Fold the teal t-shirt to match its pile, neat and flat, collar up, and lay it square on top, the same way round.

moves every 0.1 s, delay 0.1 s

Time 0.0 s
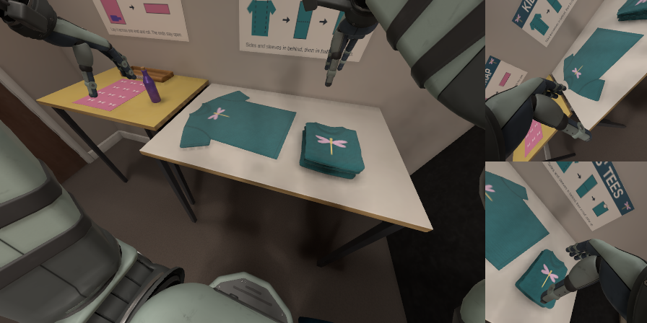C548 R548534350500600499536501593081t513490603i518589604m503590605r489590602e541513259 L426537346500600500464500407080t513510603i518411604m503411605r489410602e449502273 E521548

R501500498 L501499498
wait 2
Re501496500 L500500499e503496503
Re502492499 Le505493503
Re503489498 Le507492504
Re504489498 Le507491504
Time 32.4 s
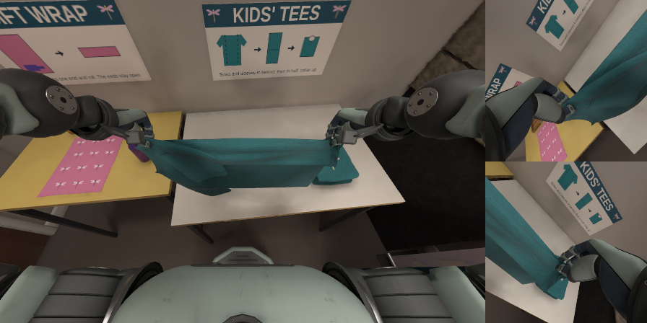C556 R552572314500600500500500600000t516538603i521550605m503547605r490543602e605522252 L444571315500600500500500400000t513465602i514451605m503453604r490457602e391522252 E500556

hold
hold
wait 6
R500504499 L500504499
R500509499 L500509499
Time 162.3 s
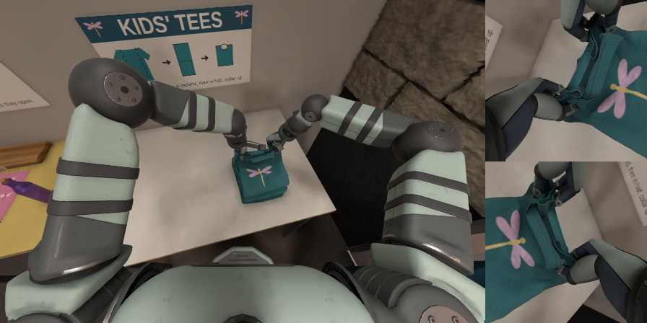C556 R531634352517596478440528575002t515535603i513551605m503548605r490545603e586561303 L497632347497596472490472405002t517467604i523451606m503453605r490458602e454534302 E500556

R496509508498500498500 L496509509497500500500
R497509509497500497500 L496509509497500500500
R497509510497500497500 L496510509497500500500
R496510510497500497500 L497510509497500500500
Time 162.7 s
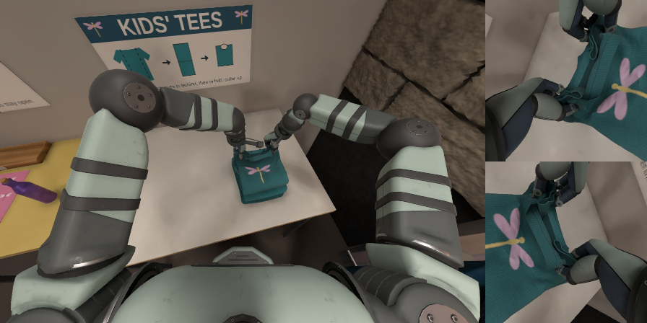C556 R530638356520594474442533574002t515535603i513551605m503548605r490545603e579562306 L496636351496594467490467406002t517467604i523451606m503453605r490458602e455538304 E500556

R496510509497500498500 L497510509497500501500
R497509508498500498500 L497509508496500501500m501509496
R498508507498500498500 L497508507497501500500
R497507506498500498500 L497508506497500500500
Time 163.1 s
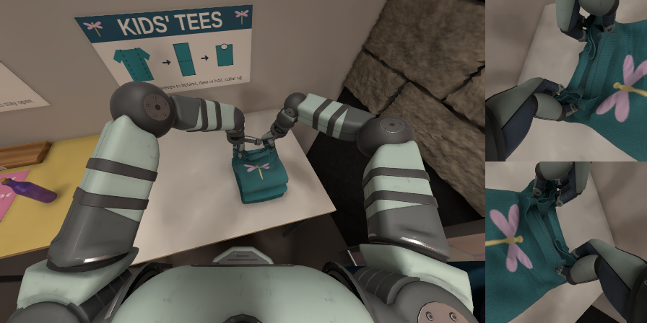C556 R529643361523593470443538573002t515535603i513551605m503548605r490545603e571564309 L495641355496593462491462408002t517467604i523451606m503453605r490458602e458544306 E500556

R497506506498500498500 L497507506497500500500
R498505505499500498500 L498506505498500500500
R499504504499500498500 L498505503499500500500
R499502501 L498502501
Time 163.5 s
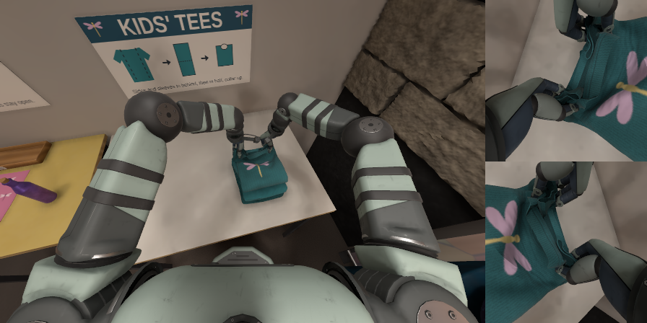C556 R528645364525591467444542571002t515535603i513551605m503548605r490545603e564565311 L494644358496591458491458410002t517467604i523451606m504453605r490458602e459549308 E500556

hold
hold
hold
hold
hold
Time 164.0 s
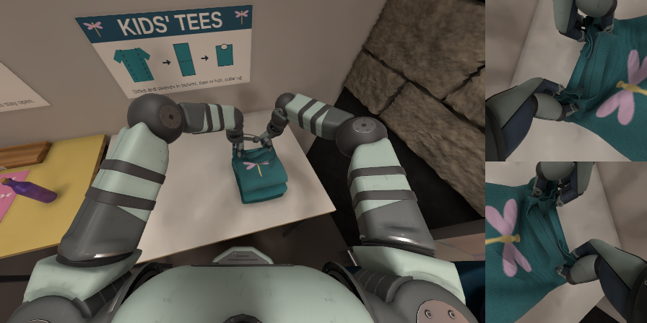C556 R528646364526591467444543571002t515535603i513551605m503548605r490545603e562566312 L494645359496591458491458410002t517467604i523451606m503452605r490458602e459550308 E500556

hold
L499500499
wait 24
R501497496501500501500 L500497496
R502494493502500502500e514501498 L500494493502500500500
R503491491503500502500e517500496 L501491490503500500500e495491498
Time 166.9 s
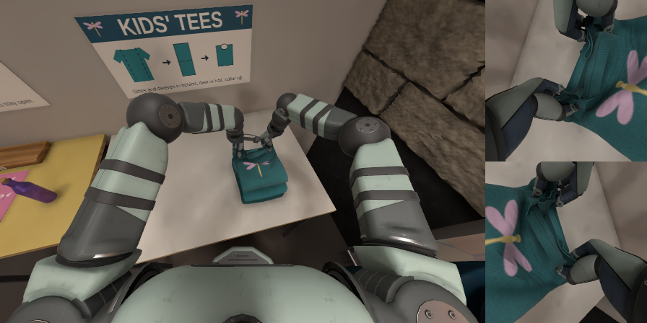C556 R528646364525591467444541572002t515535603i513551605m503548605r490545603e564566311 L494644358496591458491458410002t517467604i523451606m504453605r490458602e459550308 E500556

R503490489503500502500e519498495 L501490489504500500500
R503488487503500502500 L502489487504500500500
R503486488504500502500 L502486488505500500500
R503487486504500503500 L502486486505500499500
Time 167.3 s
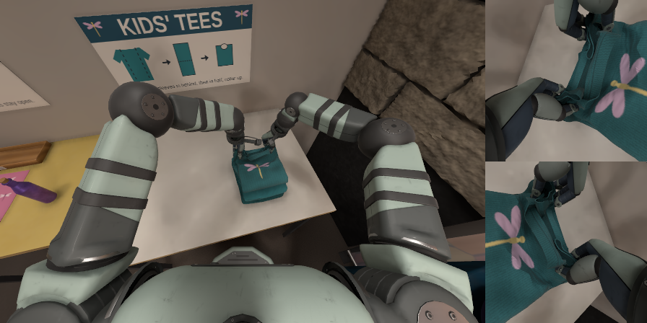C556 R529641360522593472442536573002t515535603i513551605m503548605r490545603e573564309 L495640354496593464491464407002t517467604i523451606m504453605r490458602e457544306 E500556

R503485485504500504500 L502485485505500499500
R504484485504500503500 L503484484505500499500
R504484484504500503500 L503484484506500500500
R504484483504500503500 L503483484506500500500
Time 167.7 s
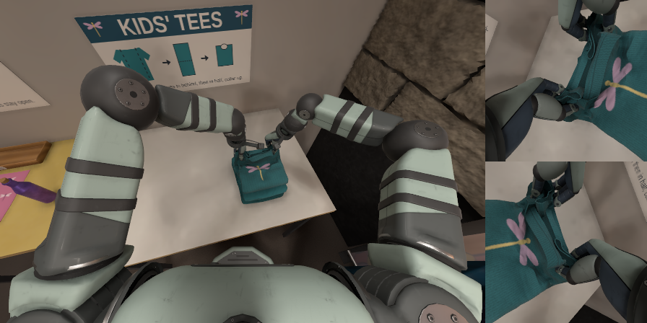C556 R531635354518596478441528575002t515535603i513551605m503548605r490545603e583562305 L497633348497596472490472405002t517467604i523451606m503452605r490458602e454536303 E500556

R504483483504500503500 L502483483505500500500
R504483482503500503500i503481492 L503482483504501499500
R504482482503500503500 L503481483504501499500
R504482482503500502500 L503481483503500500500
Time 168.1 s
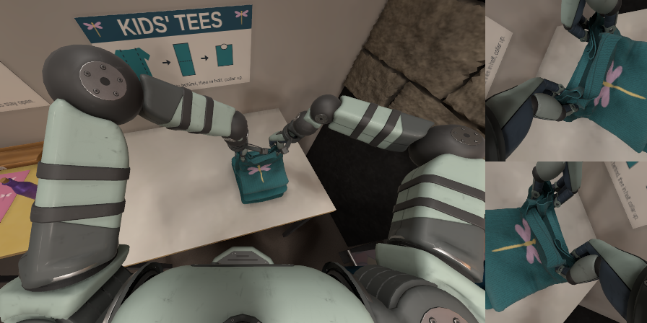C556 R533628347513598483439521577002t515535603i513551605m503548605r490545603e592559299 L498626342498598479490479403002t517467604i523451606m503452605r490458602e453529298 E500556

R504481482503500502500 L502481483503499500500t500471484
R504482482503500502500e515498487 L503481482504500499500
R505482481503500502500e516500486 L503480482504500499500
R505483481503500502500 L503481482504500500500
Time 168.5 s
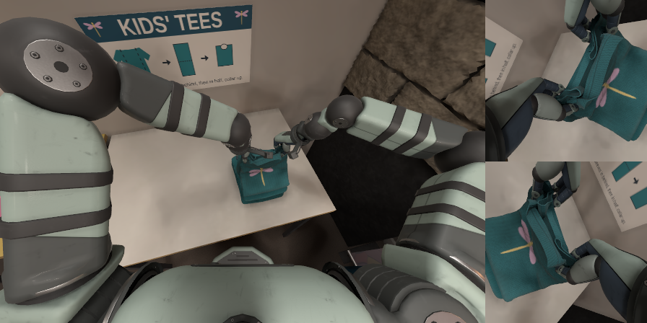C556 R535621340509599488439515578002t515535602i513551605m503548605r490545603e599557293 L500618335498599485490485402002t517466604i523451606m503452605r490458602e453521293 E500556

R504484481503501502500 L503483482504500500500
R504485481502500502500 L503484482503500500500
R504486481502500502500 L503485482503500500500
R504487481502500502500 L503486482503500500500
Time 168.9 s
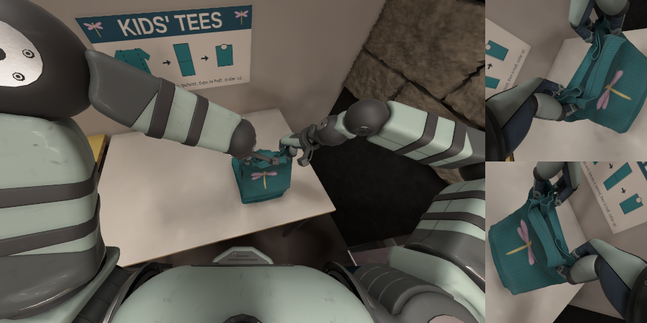C556 R537614333506600492439510578002t515535602i513551605m503548605r490545603e606556287 L502611328499599490490490401002t517466604i523451606m503452605r490458602e453515287 E500556

R504487481502500502500 L503486481503500499500
R504488482502500502500 L503487482503500499500e500493489
R503489483502500501500 L502488483503500500500e501494490
R503490484502500501500 L502490484503500500500
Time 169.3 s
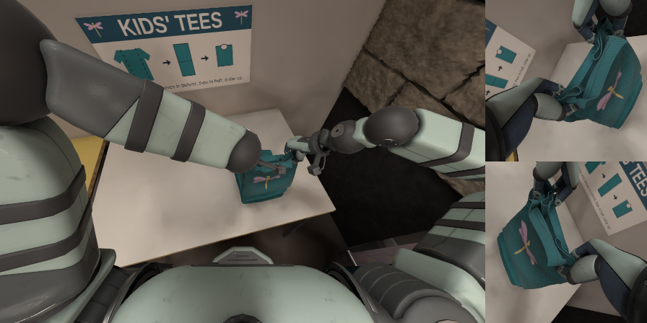C556 R539609325503600496439505579002t515535602i513551605m503548605r490545603e611555280 L504605321500600495490495401002t517466604i523450606m503452606r490458602e454511281 E500556

R503491485502500501500 L502490485
R503492486502500501500 L502492486502500500500
R503493487502500501500 L502493487502500500500
R502494488501500501500 L501494488502501500500
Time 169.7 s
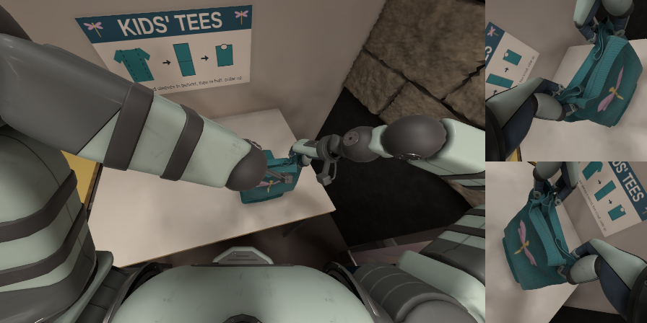C556 R540605320501600499439502579002t515535602i513551605m503549605r490545603e614555274 L505602315500600498490498401002t517466604i523450606m503452606r490458602e455508276 E500556

R501495490501500501500 L501494490
R500497494 L500496494501500500500
hold
hold
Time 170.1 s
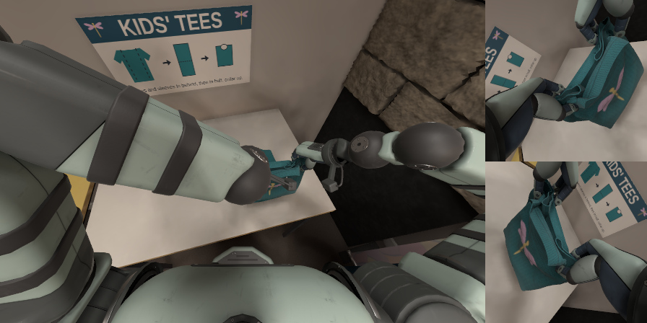C556 R541604317500600500439500579002t515535602i513551605m503549605r490545603e616555271 L506600312500600500490500401002t517466604i523450606m503452606r490458602e455506273 E500556

hold
hold
hold
hold
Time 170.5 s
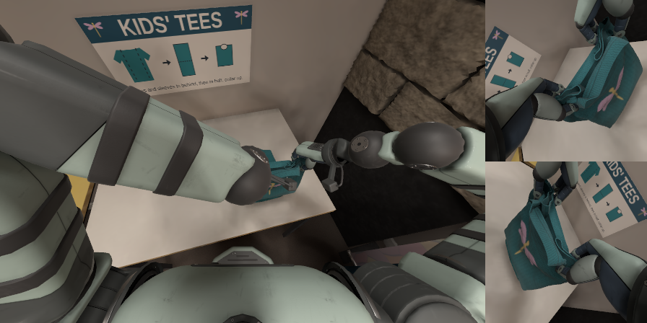C556 R541604317500600500438500579002t515535602i513551605m503549605r490545603e616555271 L506600312500600500490500401002t517466604i523450606m503452606r490458602e456506272 E500556

hold
hold
hold
hold
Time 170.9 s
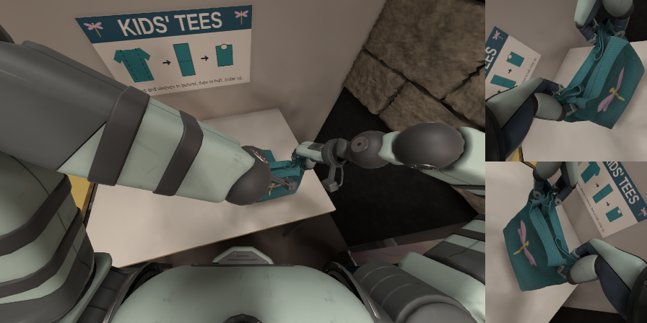C556 R541604317500600500438500579002t515535602i513551605m503549605r490545603e616555271 L506600312500600500490500401002t517466604i523450606m503452606r490458602e456506272 E500556

hold
hold
hold
hold
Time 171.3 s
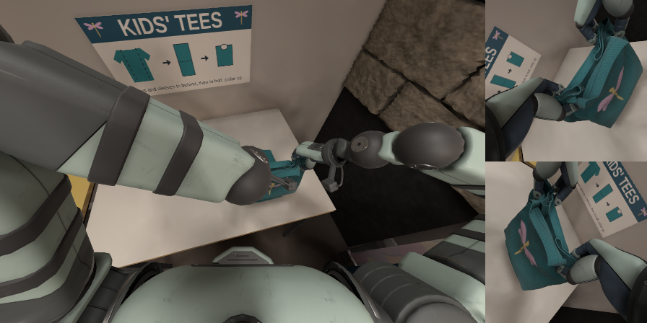C556 R541604317500600500438500579002t515535602i513551605m503549605r490545603e616555271 L506600312500600500490500401002t517466604i523450606m503452606r490458602e456506272 E500556

hold
R499501500 L498502500
R499503502 L498505501
R498505503 L498506502
R498506503 L498506502
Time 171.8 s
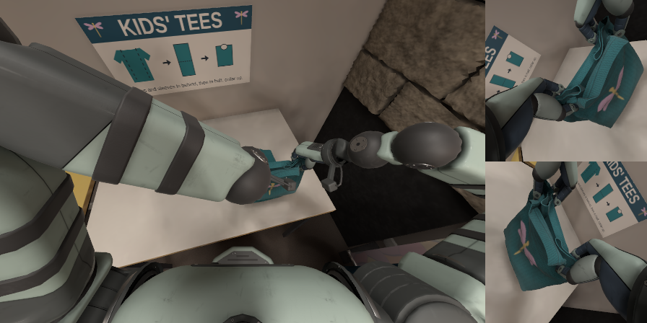C556 R541605317500600500438500579002t515535602i513551605m503549605r490545603e616555271 L506601313499600500490500401002t517466604i523450606m503452606r490458602e456507273 E500556

R498507504 L497507503
R497507505 L497507503
R497507505 L497507505499500500500
R497506506499500499500 L497507506
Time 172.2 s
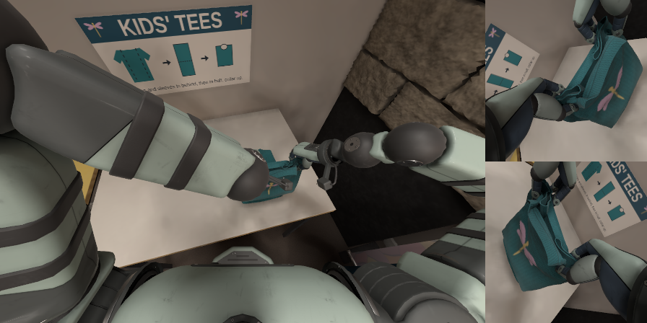C556 R540608319500600500438500579002t515535602i513551605m503549605r490545603e615556273 L505604314500600500490500401002t517466604i523450606m503452606r490458602e457508275 E500556

R497506507 L497508507498500500500
R496507508499500498500 L496508508498500500500
R496507510498500498500 L496507510498500500500
R496507510498500498500 L496507510498500500500
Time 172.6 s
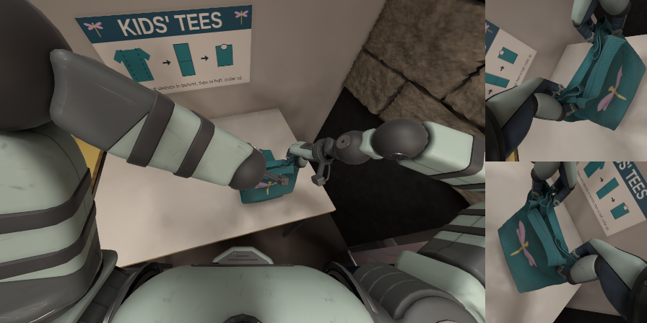C556 R539611323501600498438502579002t515535602i513551605m503549605r490545603e613557276 L505608318499600497490497401002t517466604i523450606m503452606r490458602e457511279 E500556

R496507510498500499500 L496508510498500500500
R496508510498500499500 L496509510497500500500
R496508511498500498500e492504513 L496508510497500500500
R496508511498500498500e490505514 L495508511497500500500
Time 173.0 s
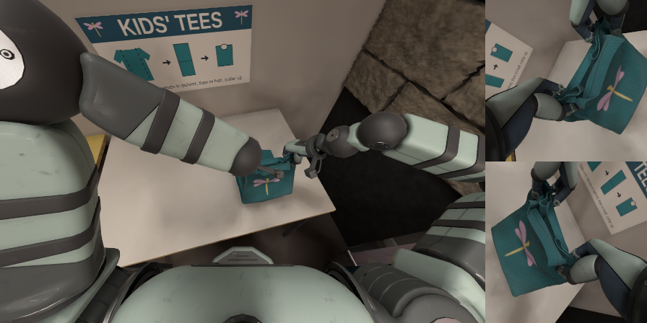C556 R538615327503600494438506578002t515535602i513551605m503549605r490545603e610557281 L503612322499600493490493401002t517466604i523450606m503452606r490458602e456514284 E500556

R495508512498500498500 L495509512497500500500
R496508512498500498500 L495510512497500500500
R496508512498501498500 L496509511497501500500
R496509511498501498500 L496509511498500500500
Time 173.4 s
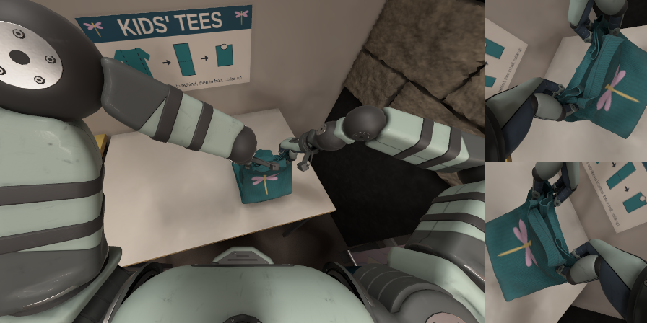C556 R537619333506599491438511578002t515535602i513551605m503549605r490545603e606558286 L502616328499599488490488401002t517466604i523450606m503452606r490458602e455517288 E500556

R495509511498500497500 L496510511497500501500
R495509512498500497500 L496510511497500501500
R496509512497500498500 L496510511497500500500
R496510511497500498500 L496511511496500500500
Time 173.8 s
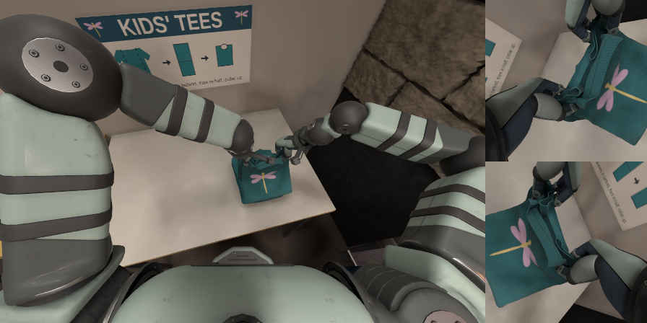C556 R535623338510599487439516578002t515535602i513551605m503549605r490545603e601558292 L501620333498599484490483402002t517466604i523450606m503452606r490458602e454521292 E500556

R496510511497500497500 L496511511496500500500
R495510511497500497500 L495511511496500500500
R495510511497500497500 L496511510496500500500
R496510510497500497500 L496511510496500501500
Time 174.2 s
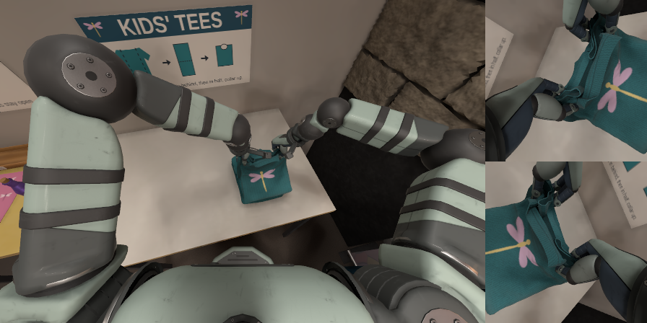C556 R534627343513598482440522577002t515535602i513551605m503548605r490545603e595559297 L499625338498597478490477403002t517466604i523450606m503452606r490458602e454526296 E500556

R497511510498500497500 L496511509497500501500
R497511509498500498500 L497511509497500500500
R496510508497500498500 L497511508496501500500
R496510508497500497500 L496511508496500500500
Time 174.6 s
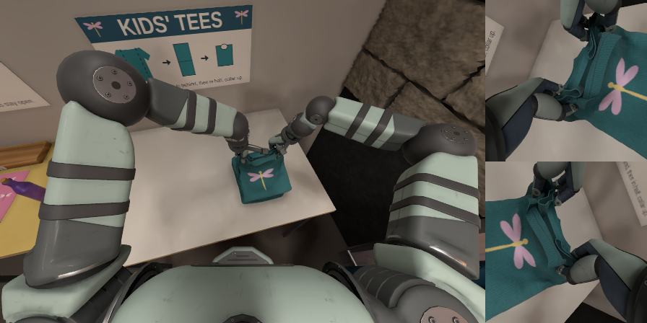C556 R533632348517596478441527576002t515535603i513551605m503548605r490545603e590560301 L498630342497596472490472404002t517466604i523451606m503452605r490458602e455531300 E500556

R497510508497500497500 L496511507497500500500
R497510507497500498500 L497511507497500500500
R497510506498500498500 L497510507497500501500
R498510506498500497500e485508508 L497509506497500501500
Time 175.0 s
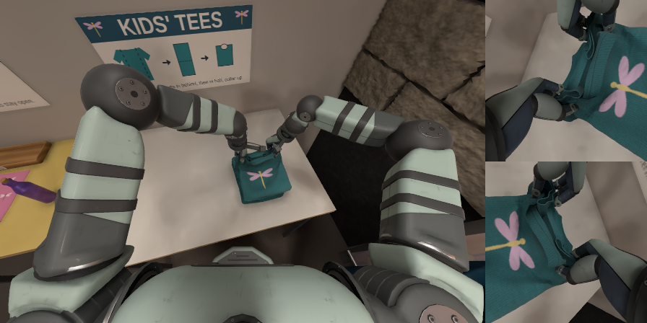C556 R532637351520594473441533574002t515535603i513551605m503548605r490545603e584561304 L497636346497594467490467406002t517466604i523451606m503452605r490458602e455536303 E500556

R498509506498500497500 L498509505497500500500
R497508505498500498500 L497509505497500500500
R497508505498500498500 L497509504497500500500
R498508504498500498500 L498508504498500500500
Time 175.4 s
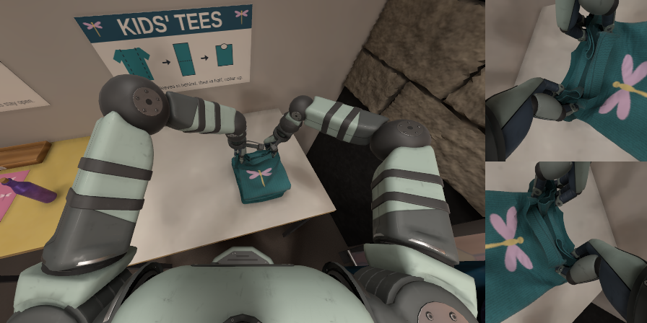C556 R531641354523593470443538573002t515535603i513551605m503548605r490545603e578564307 L496640349496593462491462408002t517466604i523451606m503452605r490458602e457541305 E500556

R499507503 L498508504498500500500
R499506503499501499500 L498507503498500501500
R499506502498500499500 L498506502498500501500
R498505502499500498500 L498505501
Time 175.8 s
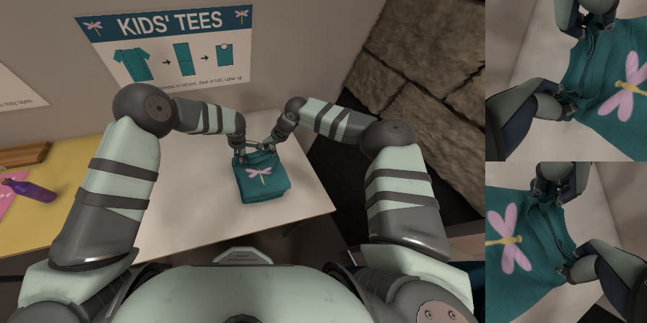C556 R530644356525592468443540572002t515535603i513551605m503548605r490545603e574565309 L496643350496591459491459409002t517466604i523451606m504452605r490458602e458545306 E500556

L498503501
hold
R500500499500500500500 L499500499
hold
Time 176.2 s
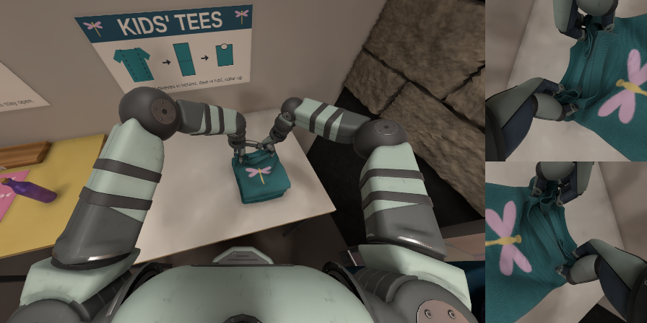C556 R530646357526591467444542572002t515535603i513551605m503548605r490545603e572566310 L496645352495591458491458410002t517467604i523451606m504453605r490458602e459546307 E500556

hold
hold
Rt501521490i503483494 Lt499473486i493518492
R499499499501500501500t501519491m501493497 L498500500502500499500t497484494i494512496m500505498r500497500
R499499501502500502500t500514495i503486496m501495498r500500499 L498500501503500499500t496499499i495504499m500500499r500494500
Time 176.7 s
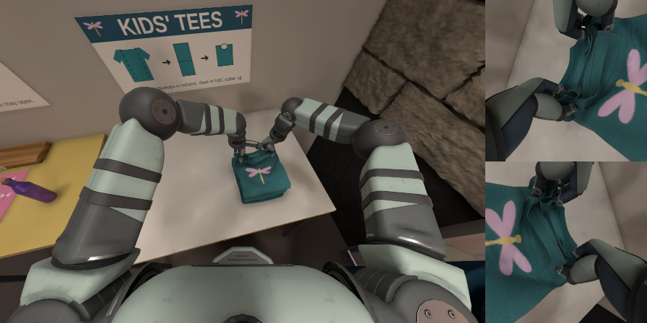C556 R530646357526591467444542571002t515535603i514551605m503548605r490545603e571566310 L496645352495591458491458410002t517467604i521450606m503453605r490458602e459546307 E500556

R499500502502500502500t498503499i503493498m500499499r500504499 L499501502503500500500t496503500i497502499m500499500r500494500
R498500502503500502500t497493501i502501499m500503500r500506499 L499501502503500500500t496506500i498500499m500496500r500492500
R498500502504500502500t496495501i502499499m500501500r500505500 L499500502504500500500t497502500i499503499m500499500r500497500
R497500502504500503500t496492501i501503500m500504500r500506500 L499499503505500499500t497503499i499499498m500496499r500496500
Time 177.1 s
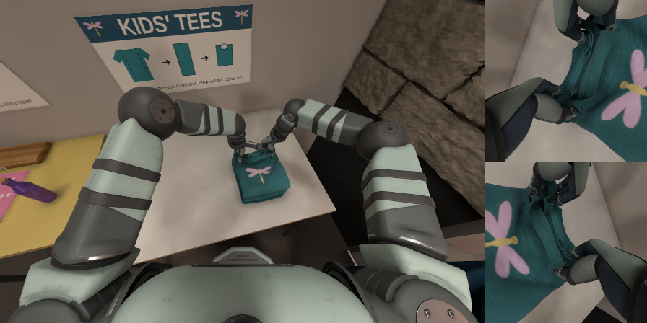C556 R529646358523593471443537573008t515530604i517551605m503551605r490549602e573566309 L496645353496593462491462408011t513473605i518449606m503450606r490450602e458546307 E500556

R497500502504500503500i501502500m500502500r500503500 L499500503505500499500t498501499i500500499m500498499r500499500
R497500502504500503500t498492500i501505500m500505500r500505500 L499501503505500499500t499504499i500496499m500494499r500495500
R497500503504500503500t498496500i500501500m500501500r500501500 L499501504505500500500m500498500r500497500
R497500504504500503500t500496500i500503500m500504500r500504500 L499500504505500500500t500506500i500494500m500496501r500494500
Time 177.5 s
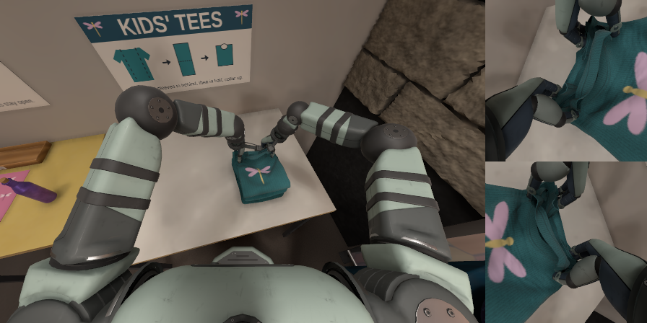C556 R528647360519595476441531575020t512522605i518555605m503554605r489554602e576567308 L496645355497595469491469405017t511476604i517447605m503445605r490446602e457546307 E500556

R497500504503500503500t501500500m500502500r500502500 L499500504505501499500t500505500i500496501r500496500
R497501504503500502500t501498500i500505500m500505500r500505500 L499501505504501499500t500508500i500494501m500495501r500494500
R497501505t501501500i500501500m500501500r500502500 L498502505503500500500t501505500i500498501m500498500r500498500
R497502505502500501500t500497500i500504500m500504500r500504500 L498502505502500500500t501507500i500496500m500495500r500495500
